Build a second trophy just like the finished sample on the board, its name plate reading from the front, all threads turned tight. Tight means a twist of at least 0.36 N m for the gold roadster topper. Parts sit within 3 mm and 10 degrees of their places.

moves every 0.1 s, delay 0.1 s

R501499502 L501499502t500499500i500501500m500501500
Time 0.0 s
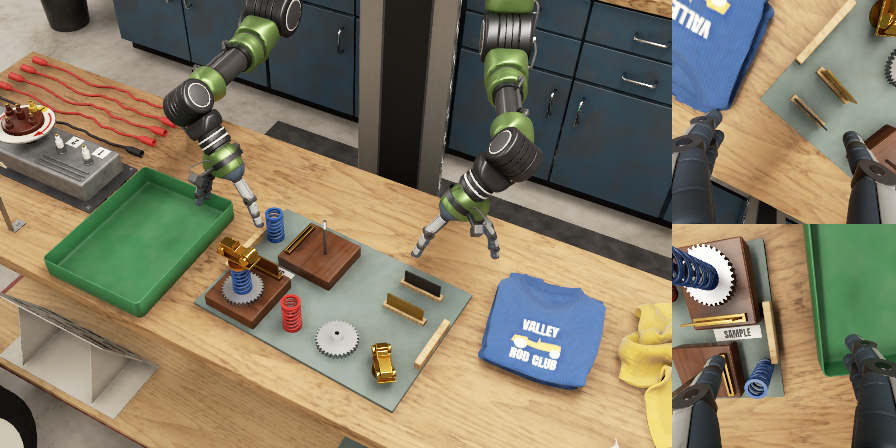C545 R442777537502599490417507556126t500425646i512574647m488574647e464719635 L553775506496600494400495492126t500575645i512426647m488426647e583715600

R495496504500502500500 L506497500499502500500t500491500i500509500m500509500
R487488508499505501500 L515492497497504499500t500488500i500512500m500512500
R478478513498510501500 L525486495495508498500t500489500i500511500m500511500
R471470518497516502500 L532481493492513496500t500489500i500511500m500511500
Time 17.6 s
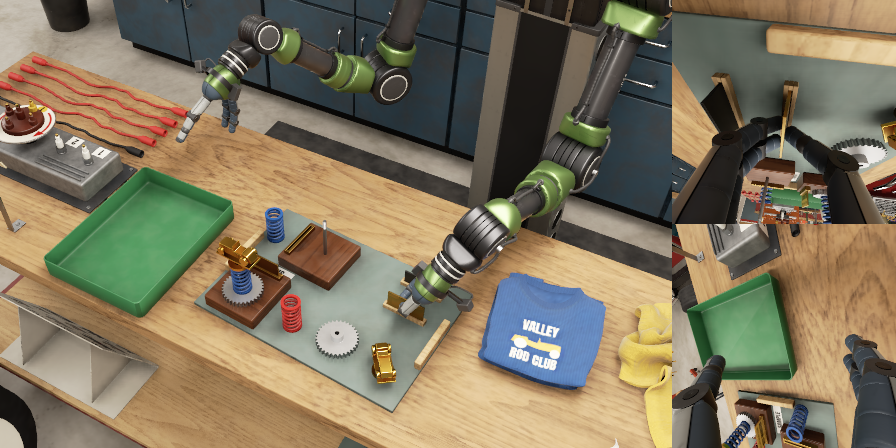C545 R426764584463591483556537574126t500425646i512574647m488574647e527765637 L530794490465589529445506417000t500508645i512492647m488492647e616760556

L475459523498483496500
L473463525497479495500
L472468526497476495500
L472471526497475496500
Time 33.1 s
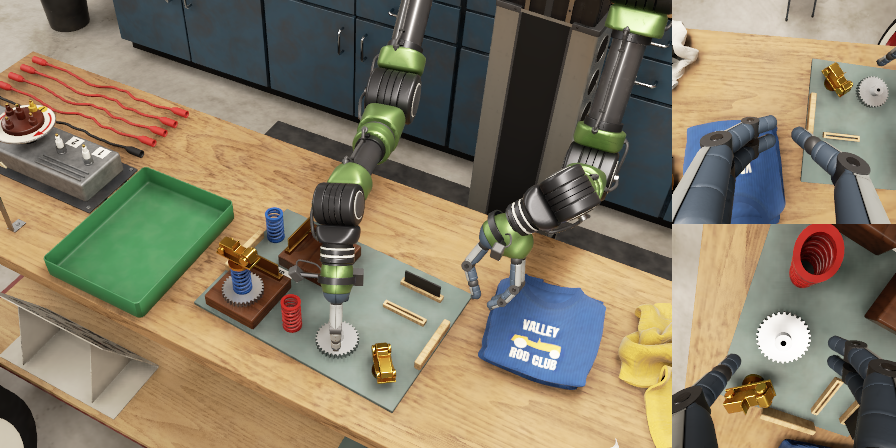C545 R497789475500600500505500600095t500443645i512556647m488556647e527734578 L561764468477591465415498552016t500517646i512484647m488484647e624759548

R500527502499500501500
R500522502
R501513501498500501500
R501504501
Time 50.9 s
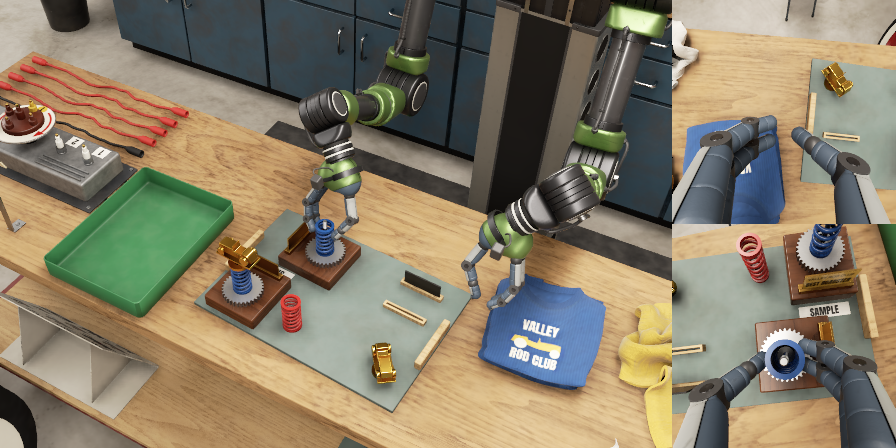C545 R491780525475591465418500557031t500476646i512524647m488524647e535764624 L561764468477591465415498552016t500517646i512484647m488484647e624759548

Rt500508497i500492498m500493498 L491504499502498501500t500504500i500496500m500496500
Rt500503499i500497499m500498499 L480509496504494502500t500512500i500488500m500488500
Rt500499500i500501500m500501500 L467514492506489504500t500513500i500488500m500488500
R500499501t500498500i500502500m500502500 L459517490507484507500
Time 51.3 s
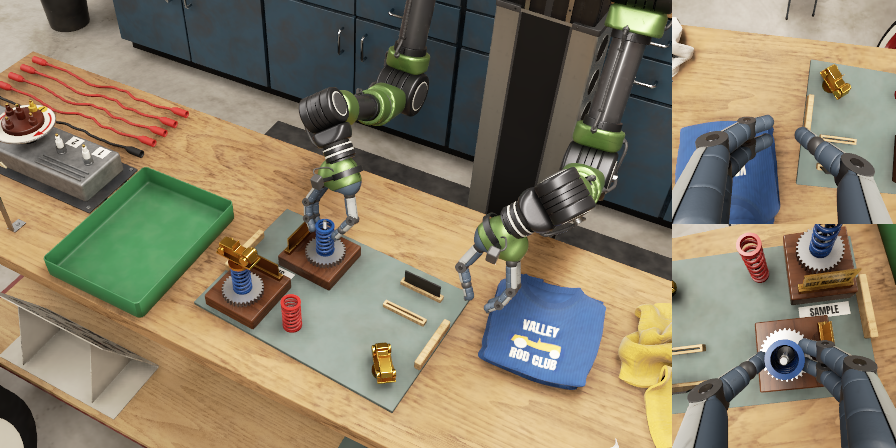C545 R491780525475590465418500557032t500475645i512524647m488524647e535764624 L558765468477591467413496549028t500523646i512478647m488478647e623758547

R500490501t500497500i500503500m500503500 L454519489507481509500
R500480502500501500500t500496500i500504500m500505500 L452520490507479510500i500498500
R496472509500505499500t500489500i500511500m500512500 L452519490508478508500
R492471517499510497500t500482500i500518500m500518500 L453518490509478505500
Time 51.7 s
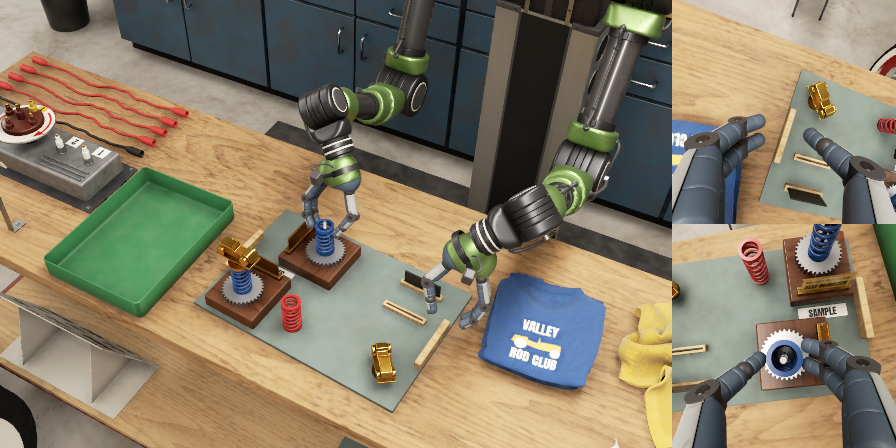C545 R491777525475591466418500558039t500471646i512528647m488528647e535764623 L544771464476592470406485531041t500530646i512472647m488472647e618757546

R488476524498515494500t500476500i500524500m500524500 L457517490512479500500
R486483528497520492500t500473500i500527500m500527500 L461515491514481496500
R485489529496522491500t500474500i500524500m500524500 L466513492516483492500
R485492530496524491500t500479500i500523499m500523499 L469511493517486490500
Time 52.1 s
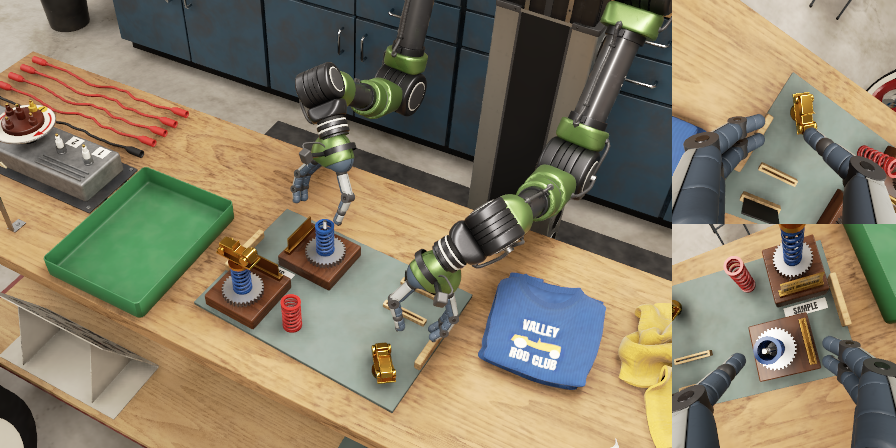C545 R487769532475591468429505570093t500444646i512554648m488555648e534764624 L531777460482596477402483507042t500530646i512471647m488472647e611752542

R485494530495524491500 L473509494517488489500
R485495530495525491500t500492499i500509499m500509499 L475508495516490489500
R485496530494525491500 L478507496513492491500
R485496530494525492500 L481506498509495493500
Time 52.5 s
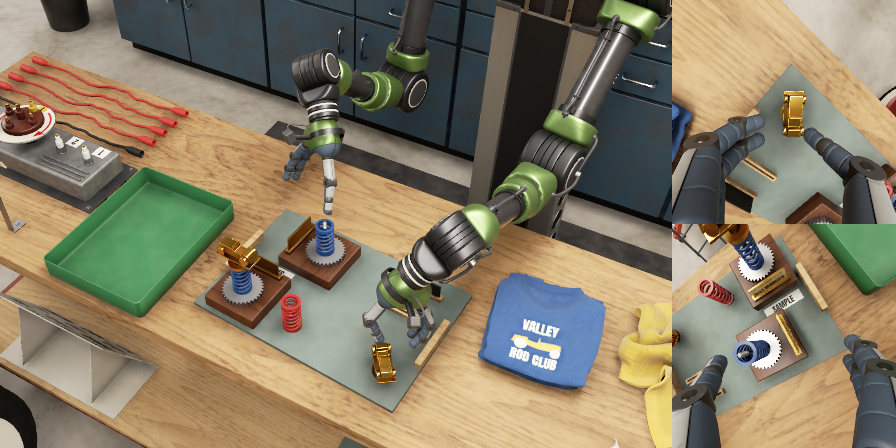C545 R482767541476592469450515585126t500426646i512573647m488573646e536765630 L522780458495600494400495492042t500530646i512471647m488472647e600741533

R486497530494525492500 L488504499505497496500
R486496529494525492500 L494502501
R486497529494525493500
R485497529495525493500
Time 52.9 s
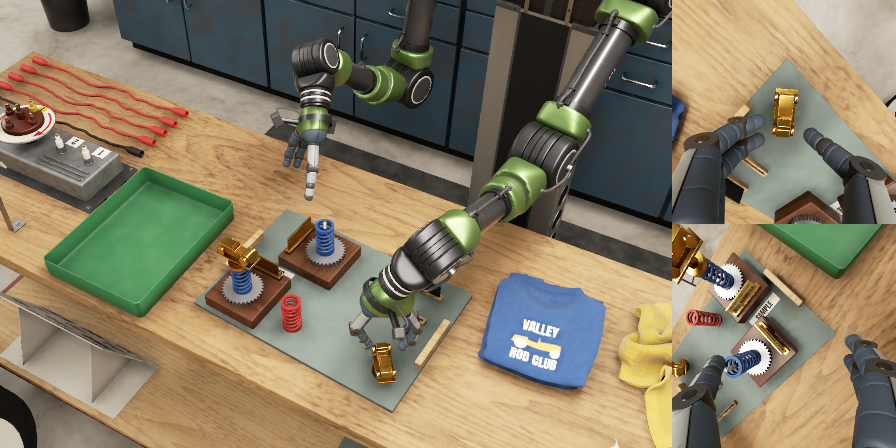C545 R477766549477592470476525594126t500425645i512574647m488574646e539767636 L518782457501600500401501488042t500530646i512471647m488472647e593732528

R485498530495525494500
R485498530496525494500
R485498530496526494500
R485497530496526495500
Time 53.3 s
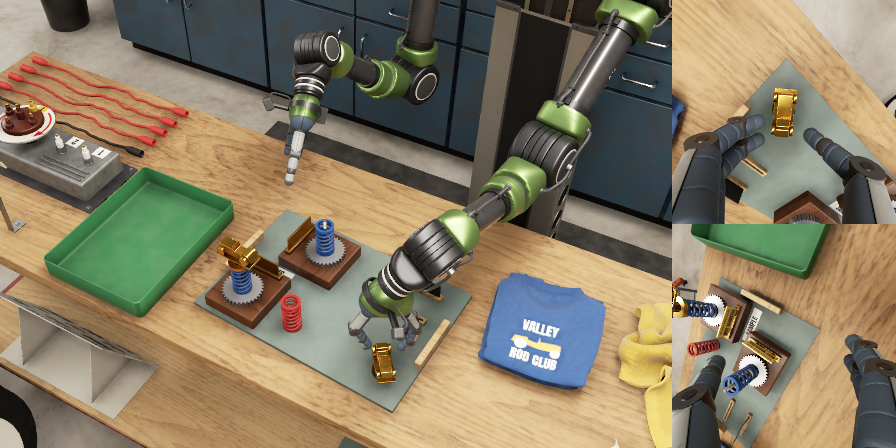C545 R473765558475593471503530595126t500425645i512574647m488574646e543768640 L517782457501600500401501488042t500530646i512471647m488472647e593732528

R485498531497525496500
R485498532497523497500
R485498530498518497500
R487499527499513498500
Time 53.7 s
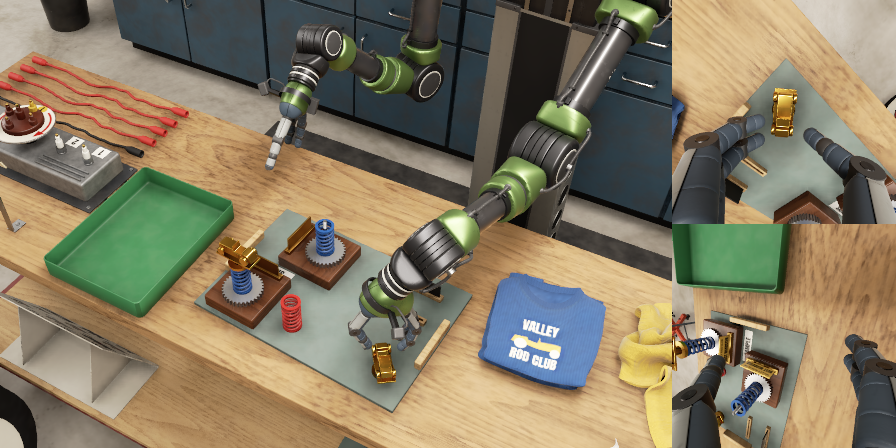C545 R468764568473593475529533590126t500425645i512574647m488574646e546768643 L517782457500600500401500488042t500530646i512471647m488472647e593732528

R491499519
hold
hold
hold
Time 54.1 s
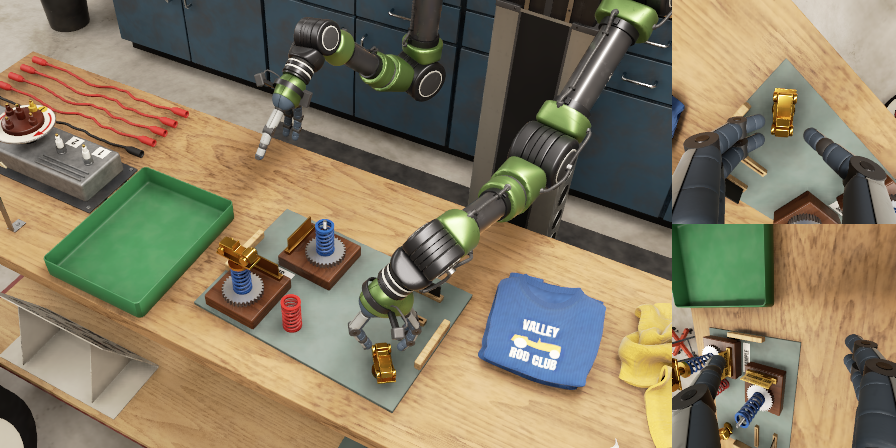C545 R465764573472593476537533587126t500425645i512574647m488574646e546768644 L517782457500600500401500488042t500530646i512471647m488472647e593732528

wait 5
L503500502
hold
hold
L503509501
L503517501500499501500
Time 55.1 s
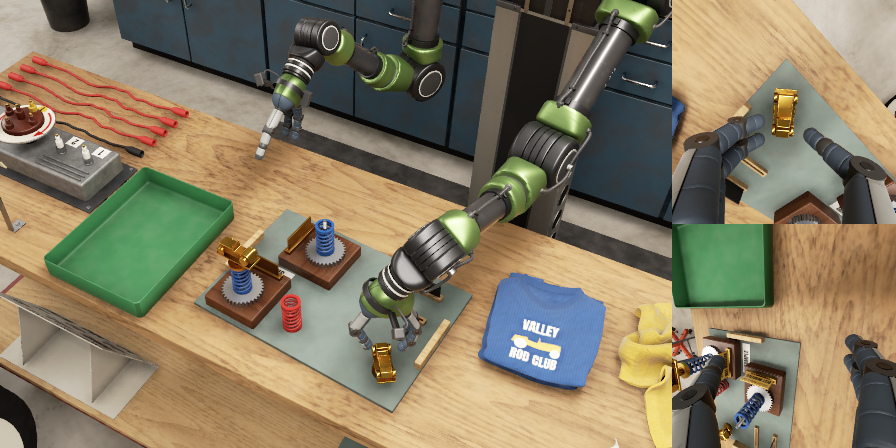C545 R465764573472593477537533587126t500425645i512574647m488574646e547768644 L518782457500600500401500488042t500530646i512471647m488472647e593732528

L503525501
L503526501
L503524501499500501500
L502518501
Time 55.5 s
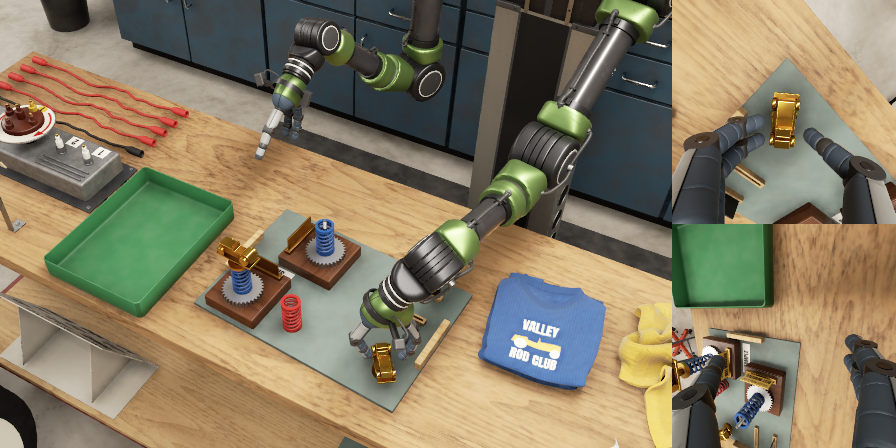C545 R465764573472593477537533587126t500425645i512574647m488574646e547768644 L518789457500600500401500488042t500530646i512471647m488472647e594732528

L502510502
hold
hold
hold
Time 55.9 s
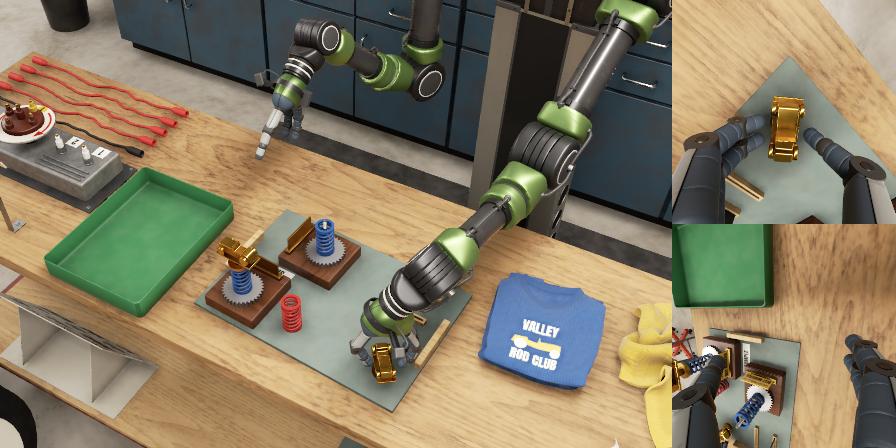C545 R465764573472593477537533587126t500425645i512574647m488574646e547768644 L518794457500600500401500488042t500530646i512471647m488472647e594732528

hold
Lt500495500i500504500m500505500
Li500505500m500506500
Lt500495500i500505500
Lt500495500i500505500m500506500
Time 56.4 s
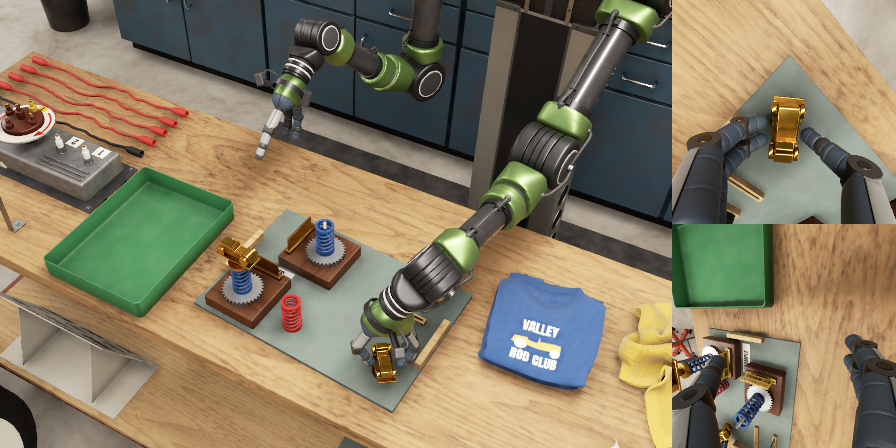C545 R465764573472593477537533587126t500425645i512574647m488574646e547768644 L518794457500600500401500488034t500526646i512475647m488476647e594732528

Lt500495500i500505500m500506500
Lt500495500i500505500m500506500
Lt500495500i500505500m500506500
Lt500495500i500505500m500506500
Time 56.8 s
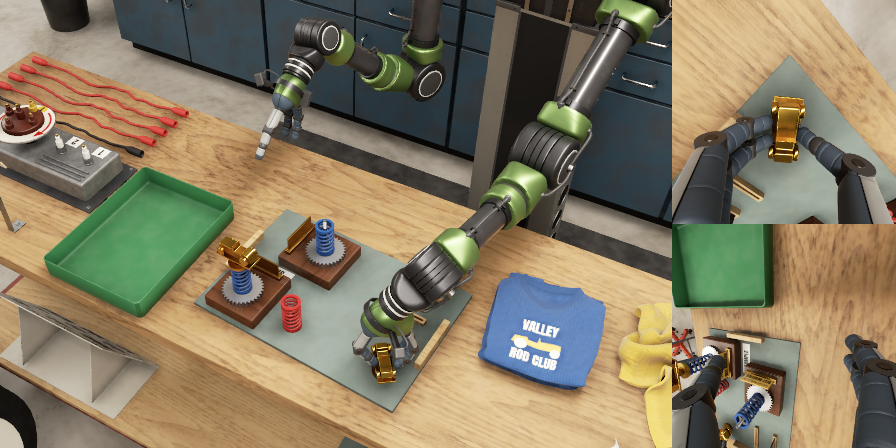C545 R465764573472593477537533587126t500425645i512574647m488574646e547768644 L518794457500600500401500488023t500521646i512480647m488482647e594732528

Lt500500499i500505500m500506500
Li500505500m500501500
Li500506500m500501499
Lt500499500i500506500
Lt500500501i500506499m500500499
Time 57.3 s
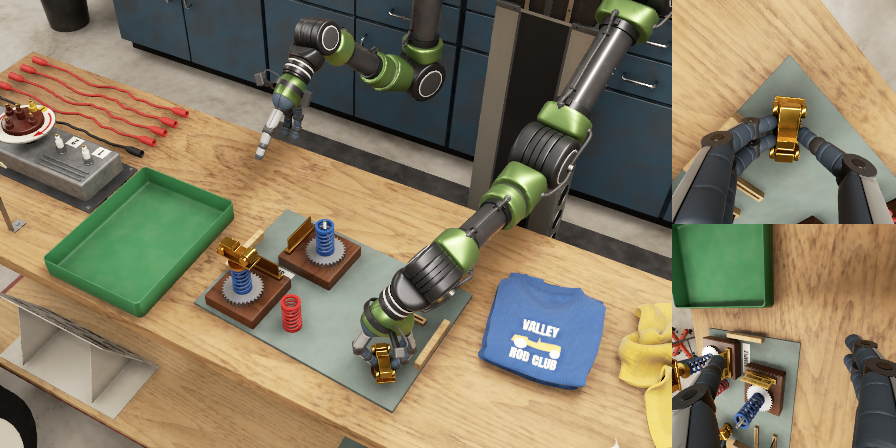C545 R465764573472593477537533587126t500425645i512574647m488574646e547768644 L518794457500600500401500488020t500522645i512485647m488485647e594732528

Lt500497499i500503499m500504499
Lt500490496i500506497m500508497
Lt500484494i500510496m500512496
Lt500483494i500512495m500512496
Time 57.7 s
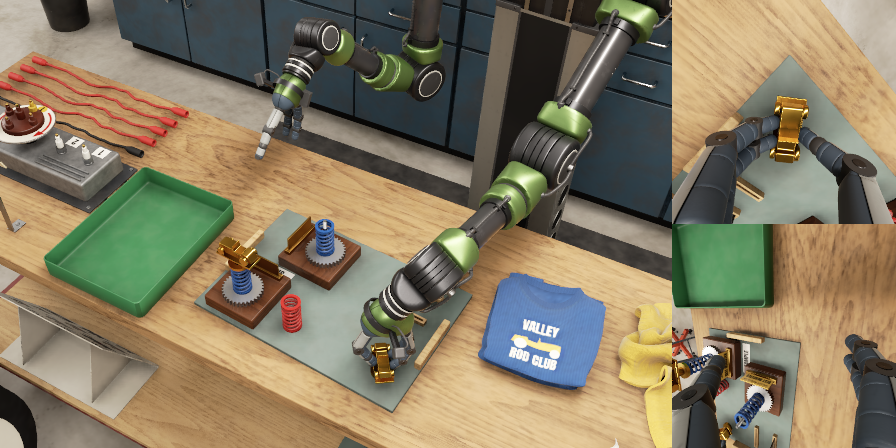C545 R465764573472593477537533587126t500425645i512574647m488574646e547768644 L518794457500600500401500488018t500522645i512487647m488486646e594732528

hold
hold
R501499502 L501492501m500512495
R501495502e490493493 L501488501e491472487
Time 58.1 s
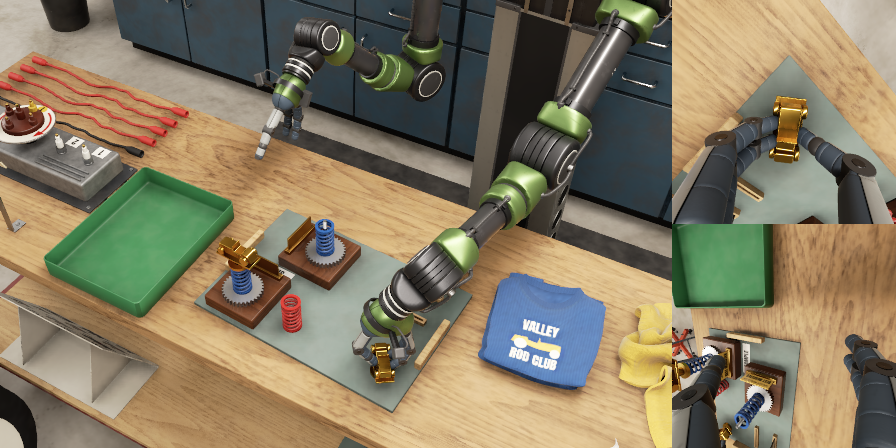C545 R465764573472593477537533587126t500425645i512574647m488574646e547768644 L518794457500600500401500488017t500520645i512487647m488486647e594732528

R501487501e490486493 L501480501e491465487
R501479501e490478493 L500471500e491456487
R501471501e488473491 L500462500e491452487
R501466502e487471490 L499455500498500502500e491451487
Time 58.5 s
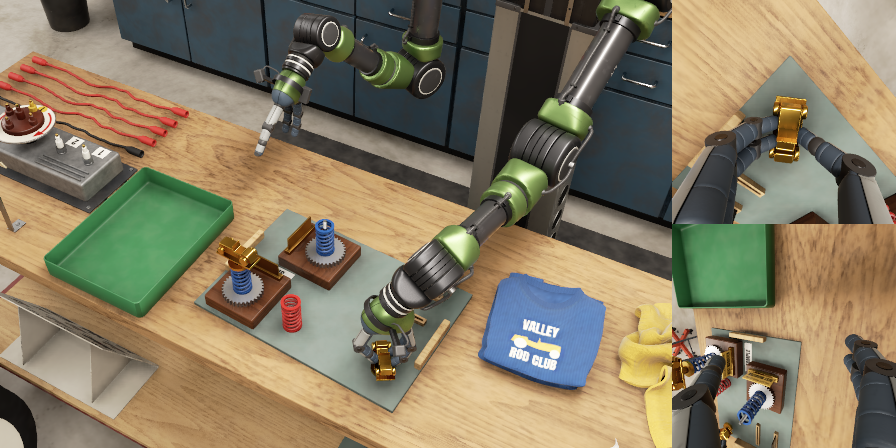C545 R465761573472593477537533587126t500425645i512574647m488574646e546765644 L518792457501600501401501488017t500520645i512487647m488486647e594729528

R501467502e487470490 L499455500e491450487
R501469502e488470491 L499458500e491449487
R501471501e489470492 L499460500e490449487
R501473501e490470492 L500463500e490449487
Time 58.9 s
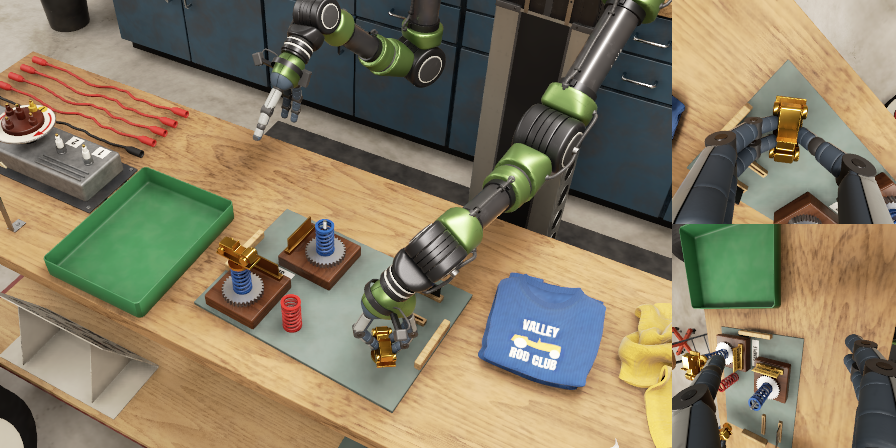C545 R465750573472593477537533587126t500425645i512574647m488574646e546756644 L518781457500600500401500488017t500520645i512487647m488486647e594721528

R501473501e490470492 L500463500e490449487
R501473502e490470492 L500463499498500502500e490449487
R501472502e490470492 L500462499e490448486
R501471502e490470492 L499460499e490448486
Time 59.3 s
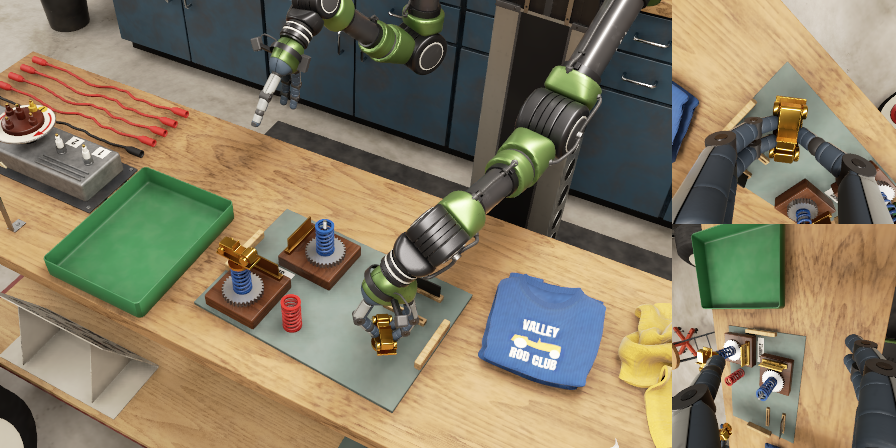C545 R464742573472593477537533587126t500425645i512574647m488574646e546748644 L518772457500600500401500487017t500520645i512487647m488486647e594712529

R501472502e490470492 L499460499e490448486
R501472501e490470492 L499460499e490448486
R501472501e490470492 L499460499e490448486
R501475501e491470493 L499463499e490447486
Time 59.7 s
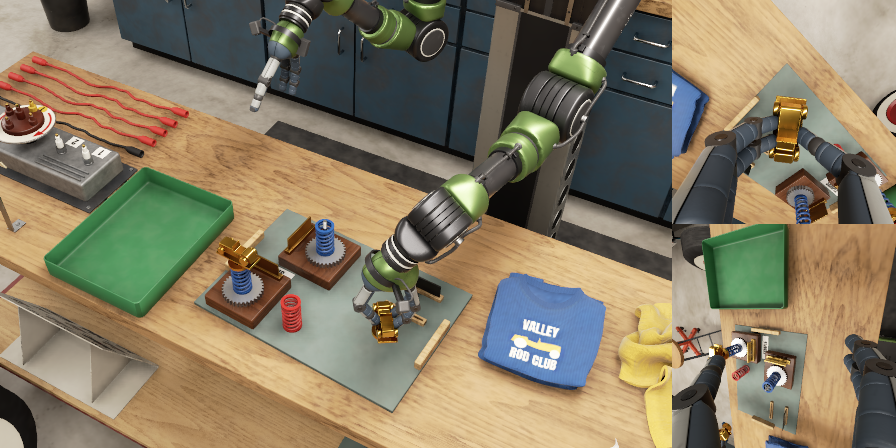C545 R464732573472593477537533587126t500425645i512574647m488574646e546737644 L518762457500600500401500487017t500520645i512487647m488486647e594701529

R501480502e493472494 L499468499e489448486
R501488502e493480494 Le489457486
Re491489493
hold
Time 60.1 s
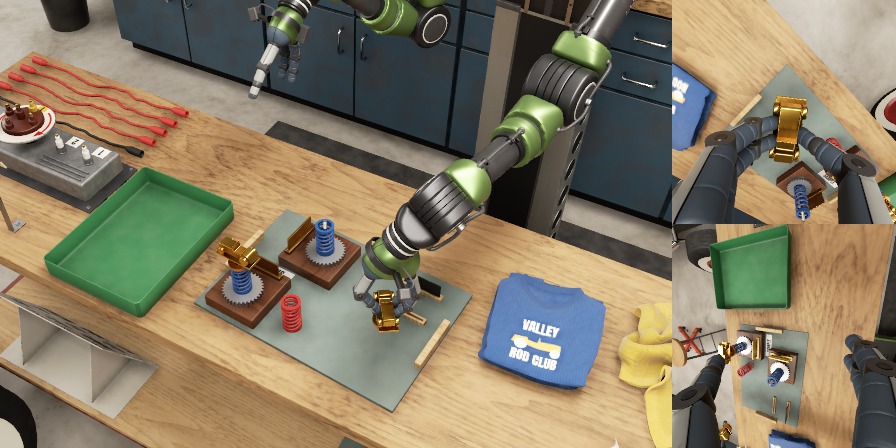C545 R465726573472593477537533587126t500425645i512574647m488574646e547730644 L518756457500600500401500487017t500520645i512487647m488486647e594695529

Li500513494
hold
hold
hold
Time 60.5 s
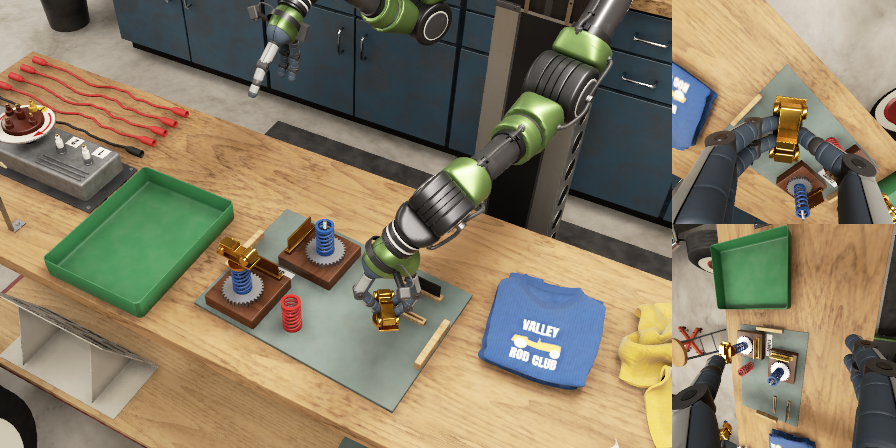C545 R464725573472593477537533587126t500425645i512574647m488574646e547730645 L518756457500600501401501487017t500520645i512487647m488486647e594694528

R503511495499501498500 L497488504496504504500
R504523488498501495500 L495490508495509505500
R506540478496501491500 L493491512494515506500
R507551470495502489500 L492493514493519506500
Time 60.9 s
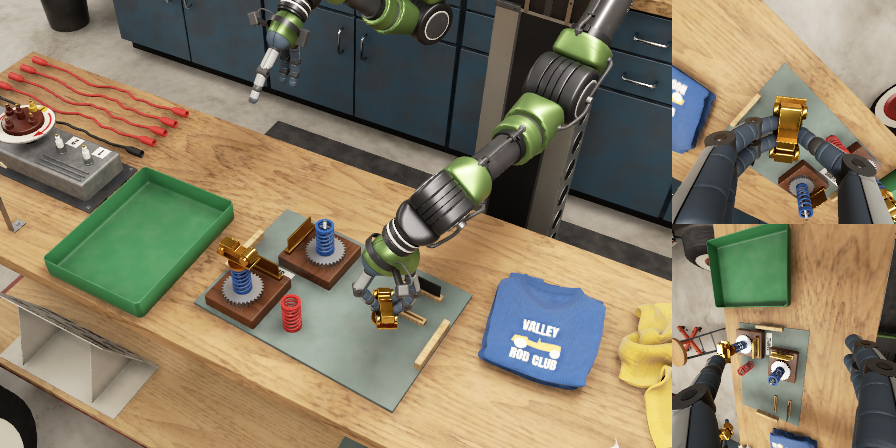C545 R465729571474594476539533586126t500425645i512574647m488574646e547730645 L518756458499600499400499492017t500520645i512487647m488486647e595695529

R509560465494503491500 L492493515493522506500
R510564462495504494500 L493493515493524506500
R511565462496505494500 L493492513493525505500
R510564463497504491500 L494492512493526504500
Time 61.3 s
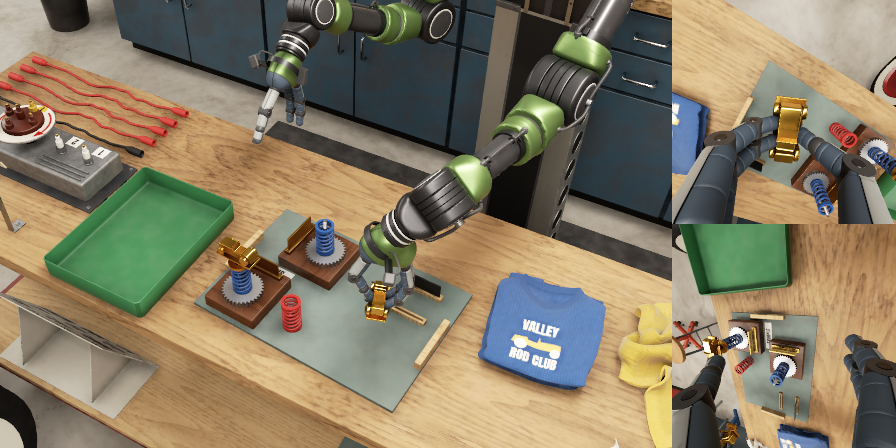C545 R467747560483594472545533583126t500425645i512574647m488574646e549730646 L515757462493600494401494515017t500520645i512487647m488486647e596699532

R509557467496503485500 L494492511493526504500
R506549472496501479500 L494492510493526503500
R504539477496500476500 L494492509493526503500
R502532482496499474500 L494491509493526503500
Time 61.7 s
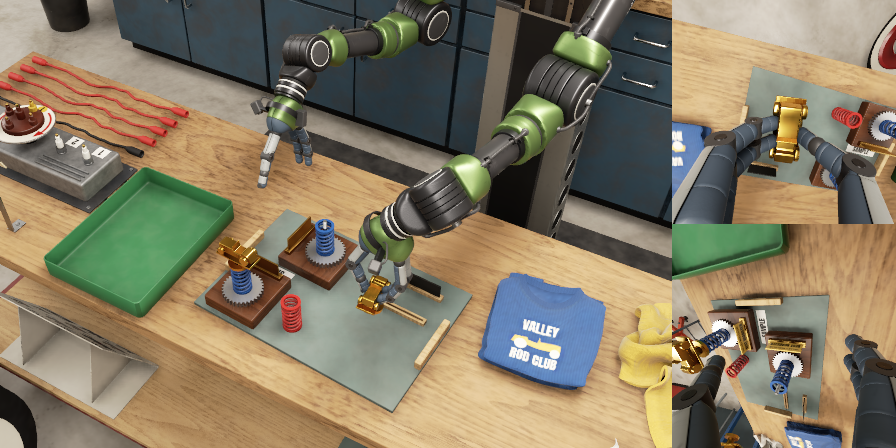C545 R470764549497595469552528581126t500425645i512574647m488574646e547730643 L513757466489599490409494542017t500520645i512487647m488486647e596699532

R502526486496498474500 L494490509492526503500
R502523488495498473500 L494488508491526503500
R502521489495497473500 L493487508491526503500
R501521489495497474500 L493486507491525503500
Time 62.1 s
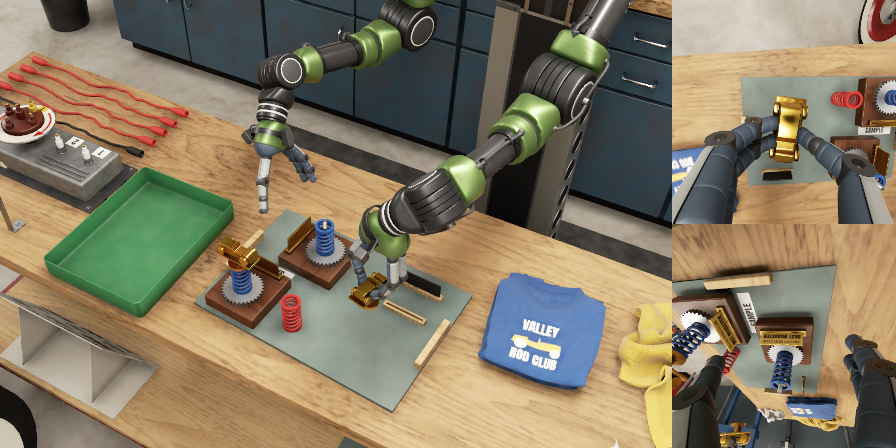C545 R471774543528589465557514581126t500425645i512574647m488574646e536728635 L512757469484598488427497568017t500520645i512487647m488486647e594697532

R502522488496497475500 L492485506490525503500
R502523488496498477500 L492485506490525503500
R503522488497498481500 L492484506489525502500
R503519490498499486500 L492484506489525502500
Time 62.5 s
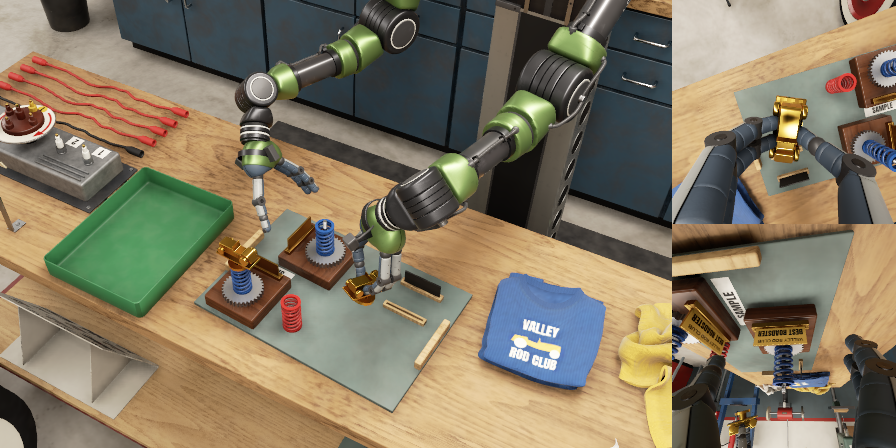C545 R472780540548579462557504582126t500425645i512574647m488574646e528725630 L510757471481597486445502583017t500520645i512487647m488486647e593696532

R503513493 L492483506489525502500
R503507497499500496500 L492483506489525502500
L492483506488525503500
L492482506488525503500
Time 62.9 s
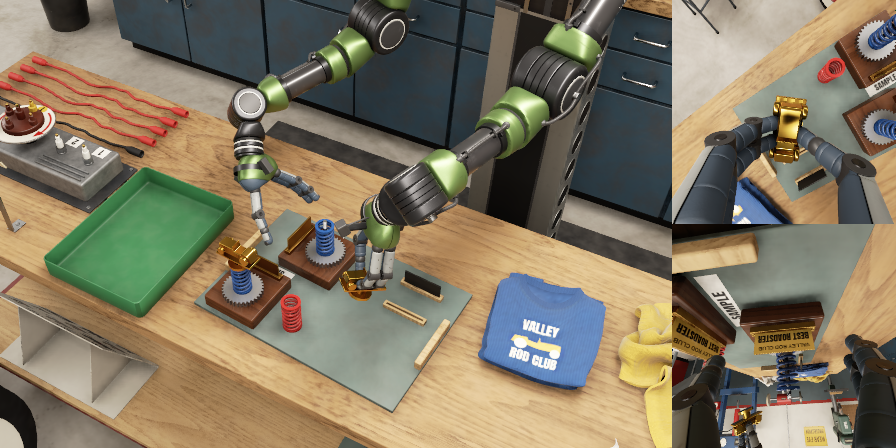C545 R472784537556573462557500582126t500425645i512574647m488574646e522723626 L509758474478596483469509595017t500520645i512487647m488486647e590694532

L492482506488525503500
L492483505488525502500
L491484505488525501500
L491484506488525501500
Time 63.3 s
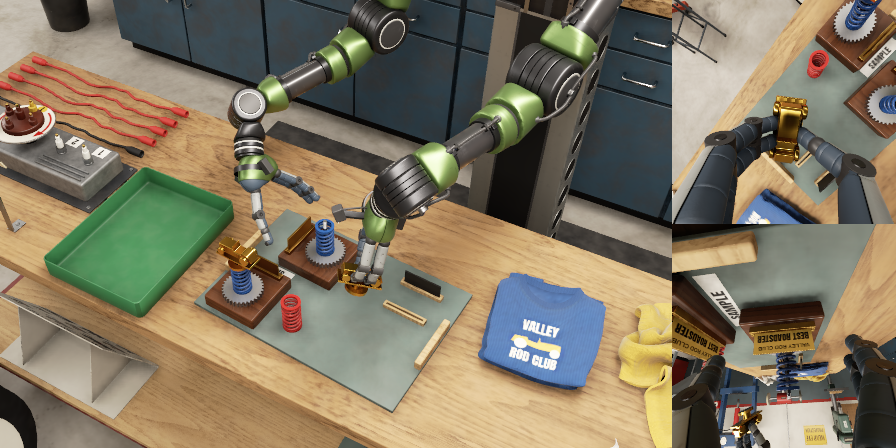C545 R472784537556573461557500582126t500425645i512574647m488574646e522723626 L507757477473594481499520598017t500520645i512487647m488486647e588694534

L492485507488524501500
R502499501 L493485507487524501500
L493486507487524501500
L492486507487524500500
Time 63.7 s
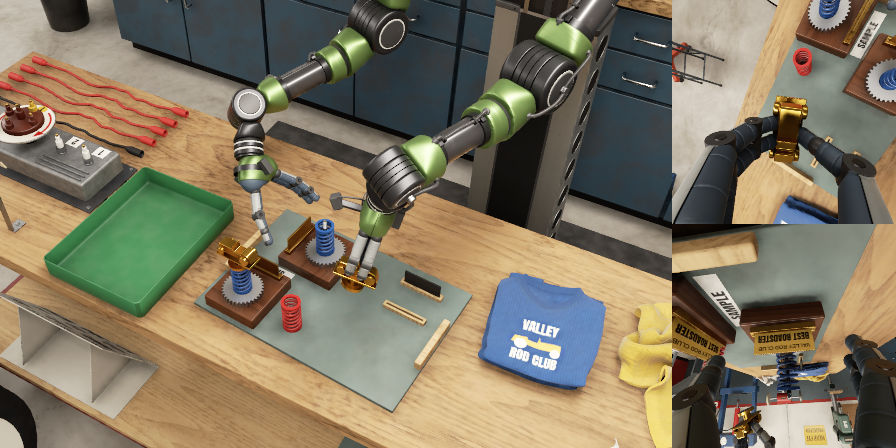C545 R472784537556573462557500582126t500425645i512574647m488574646e522723626 L506758480470593479522528594017t500520645i512487647m488486647e586694536

L493487507488524499500
L492487507489524498500
L492487507489524498500
L492487507490524497500
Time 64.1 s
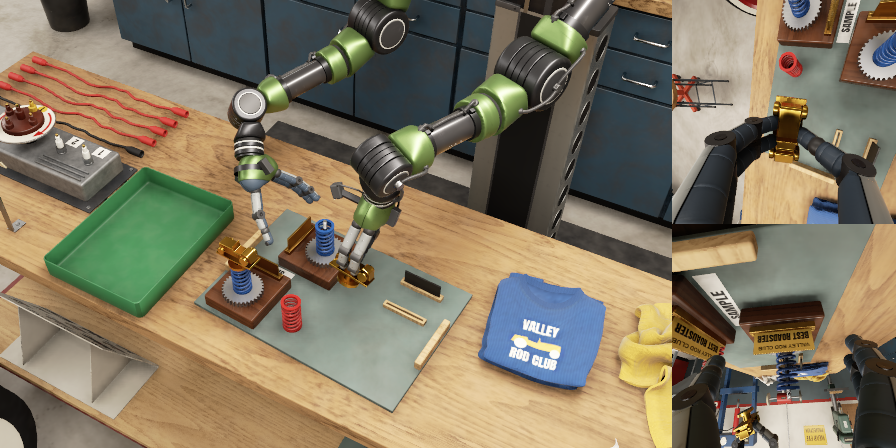C545 R472784537556573462557500582126t500425645i512574647m488574646e522723626 L504758483468592478546535582017t500520645i512487647m488487646e584694538

L493487508489524497500
L493487508490524497500
L494488508489524497500
L493488508490525497500
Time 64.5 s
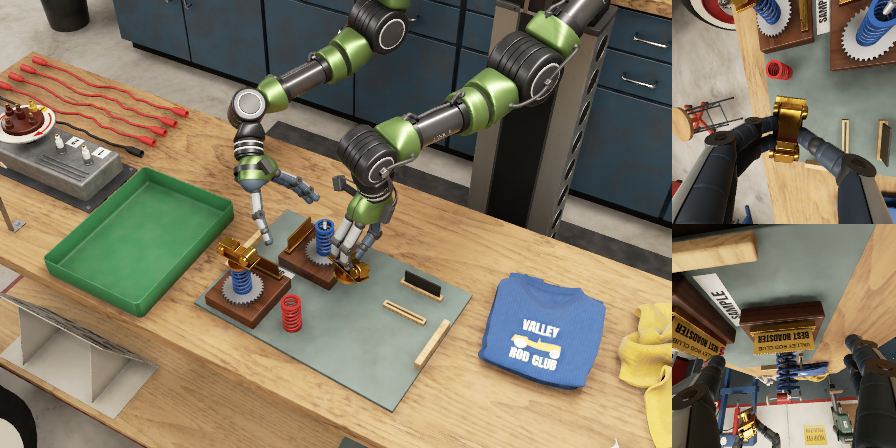C545 R472784537556573462557500582126t500425645i512574647m488574646e522723626 L502758485468592479567538564017t500520645i512487647m488487646e581693541

L493489508489525497500
L494489508490525497500
L494490508490524497500
L495491508490524497500
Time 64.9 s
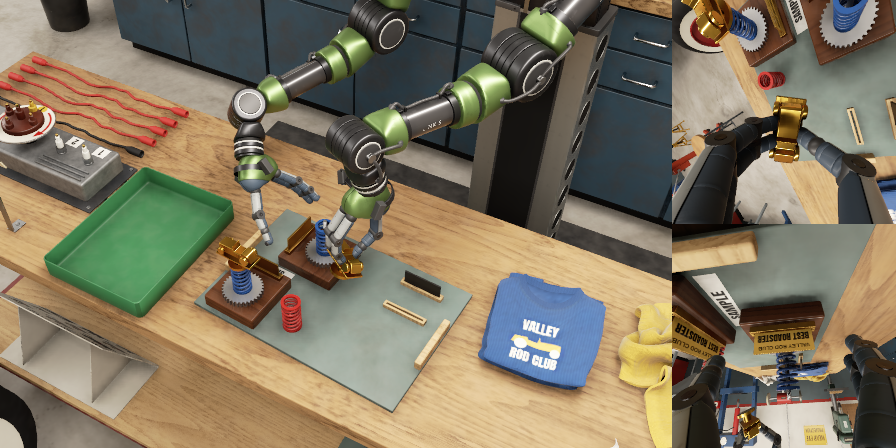C545 R472784537556573462557500582126t500425645i512574647m488574646e522723626 L501758488468592479583538540017t500520645i512487647m488487646e579693544

L495492509490524496500
L495492509491524496500
L495492509492524495500
L495493509492524494500
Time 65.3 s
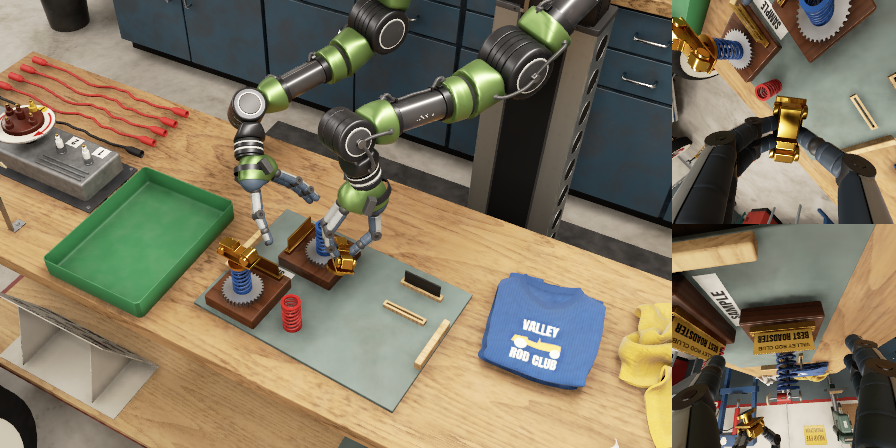C545 R472784537556573462557500582126t500425645i512574647m488574646e522723626 L499758491468592480593535514017t500520645i512487647m488487646e578694547

L496493509493525494500
L496494509493525493500
L496494510493525493500
L497495509493524493500
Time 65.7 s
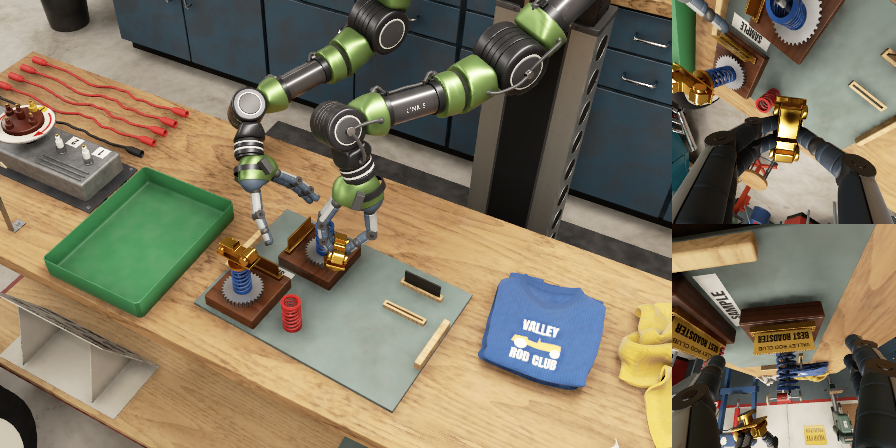C545 R472784537556573462557500582126t500425645i512574647m488574646e522723626 L497758494470594482595527487017t500520645i512487647m488487646e577694550

L496495510494525494500
L497495510494525494500
L497496510495525494500
L498497510495525494500
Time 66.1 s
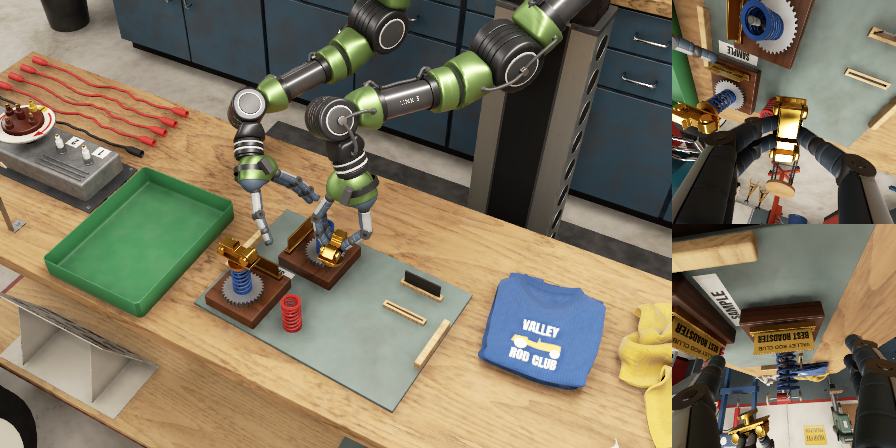C545 R472784537556573462557500582126t500425645i512574647m488574646e522723626 L496758497473595484590519461017t500520645i512487647m488487647e575694553

L499498510495525493500
L499499510495525493500
L498499510495525493500
L498499510496525494500
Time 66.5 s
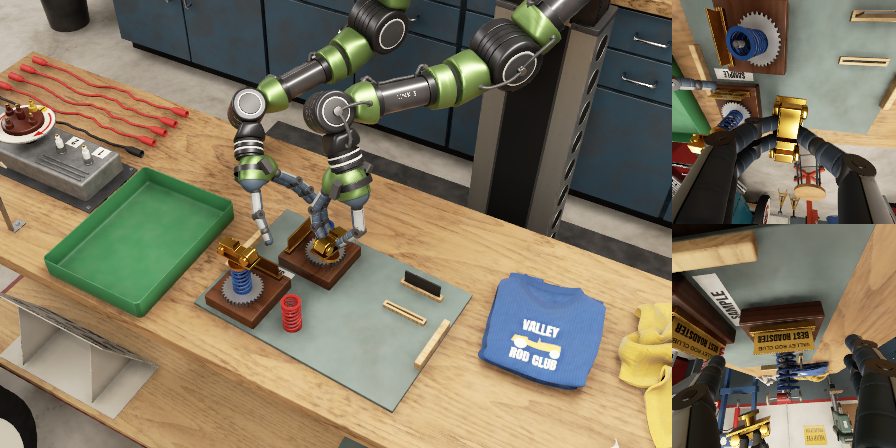C545 R472784537556573462557500582126t500425645i512574647m488574646e522723626 L494758499477596486577510437017t500520645i512487647m488486647e576696556

L498499510496525494500
L499499510496525494500
L498499510496526494500
L498499510496526494500
